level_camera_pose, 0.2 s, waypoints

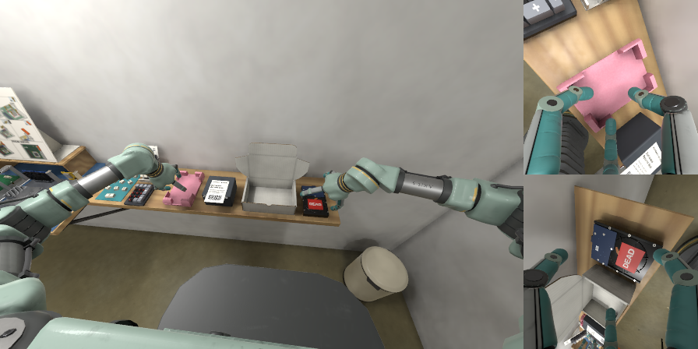R 230 535 419, -18 87 45, -38 36 -85, 134, tips 0 -75 147, 65 37 147, -65 37 147. L -362 562 485, 3 93 38, 5 -38 92, 58, tips 0 37 147, 32 -18 147, -32 -18 147. Base. Head 6 46. Camera 644, 0 72 69, 100 0 0
R557634355482587545462536415134t500500500i500500500m500500500 L410640371503593538505462592058t500500500i500500500m500500500 B500500500 E500500

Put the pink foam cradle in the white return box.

R557637358488590543483541410134 L410644369506598520508480598058 E499500
